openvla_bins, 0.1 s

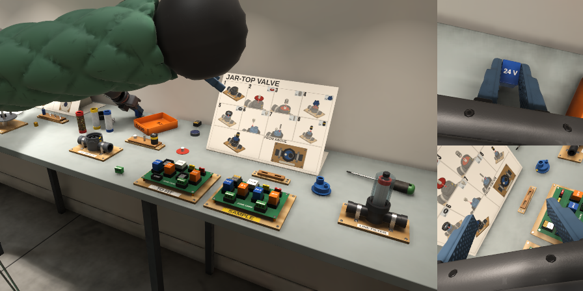R -3 -182 954, 75 53 40, 15 44 -88, 90. L -375 -166 1552, 32 34 88, 89 21 -41, 23. Base. Camera 577, 1 -90 -44

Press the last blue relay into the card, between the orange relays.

128 128 128 128 128 128 208 128 128 128 128 128 128 0 128 128 128
